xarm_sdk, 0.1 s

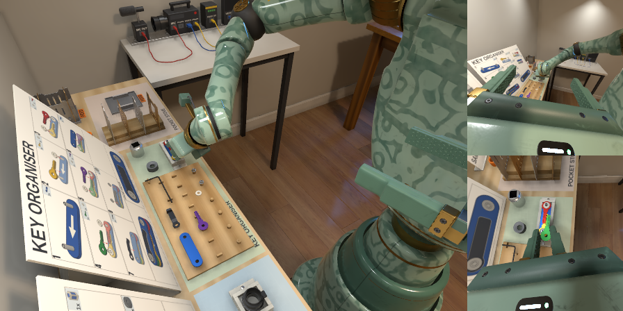R 443 -434 50, 19 -62 -76, -96 -29 0, 20. L 341 17 354, 21 -97 -7, -97 -21 -12, 110. Base. Camera 613 134 577, -37 -63 -69, -87 50 1
right.set_servo_cartesian([442.9, -434.0, 49.6, 179.8, -40.4, -73.0])
right.set_gripper_position(155)
left.set_servo_cartesian([341.2, 17.4, 354.4, -119.0, -81.8, -138.8])
left.set_gripper_position(850)
base.move(0.0, 0.0, 0.0)

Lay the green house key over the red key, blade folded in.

right.set_servo_cartesian([449.6, -440.8, 48.1, 179.9, -40.4, -73.0])
right.set_gripper_position(111)
